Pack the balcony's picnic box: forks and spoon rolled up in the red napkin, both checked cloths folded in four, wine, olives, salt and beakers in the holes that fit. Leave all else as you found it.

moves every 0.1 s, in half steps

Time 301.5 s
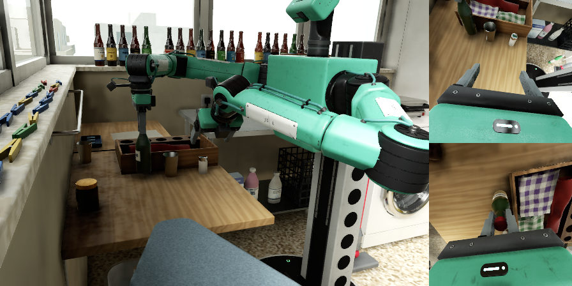C517 R443572519500600500466500594023e461521610 L499567478476571566594500534090e582543383

R499428506e504464499
R500422510
R499430512
R494446519500502500500
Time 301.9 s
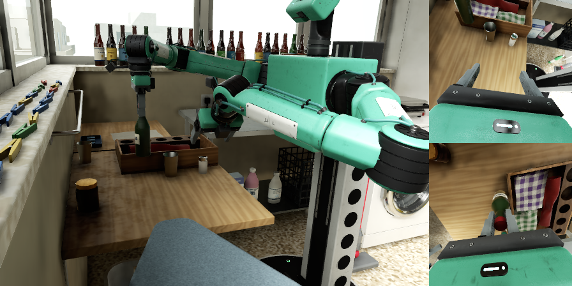C517 R442558521500600500466500594023e462514611 L499567478476571566594500534090e582543383

R482462541500506500500
R472474565500508502500
R463482588500508502500
R459486597500508500500
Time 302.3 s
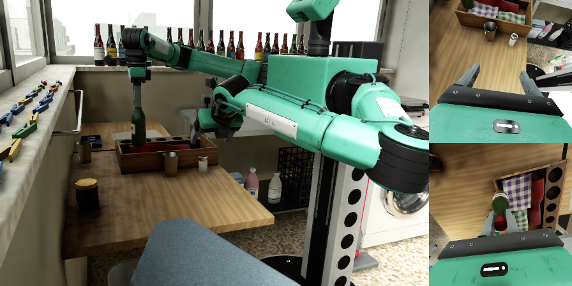C517 R435553535499600500471500596023e465513620 L499567478476571566594500534090e582543383

R457490597500510500500e520506564
R458494591500510500500e520502556 L502498500
R458496591500512500500e520508554
R460496593500512500500e521512552
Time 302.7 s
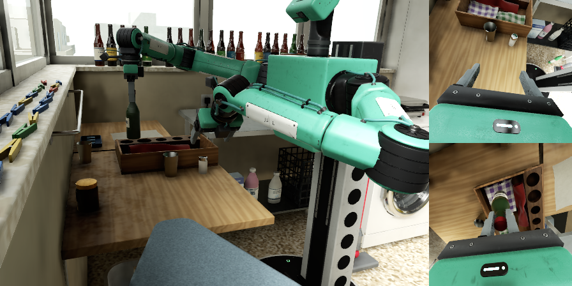C517 R426553554500600500479500598023e469515633 L499567478476571566594500534090e582543383

R459500595500512500500e522508548
R460502591500512500500
R462504584500512500500
R468506575500510500500
